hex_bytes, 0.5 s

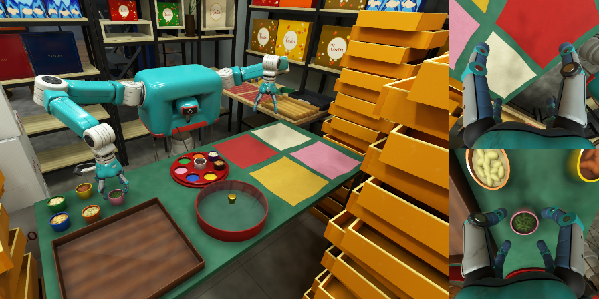R -377 583 661, 0 100 1, 24 -1 97, 73, tips 0 -43 123, 43 0 123, 0 43 123, -43 0 123. L 222 438 1143, 0 100 1, -81 0 -59, 126, tips 0 73 123, 73 0 123, 0 -73 123, -73 0 123. Base. Camera 648, 2 52 85, 100 -4 0

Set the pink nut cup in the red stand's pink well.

7FC80393D80080080069E800800800800800800800800800800800800800800800800800800000800800800800800800800800800800800800800800800
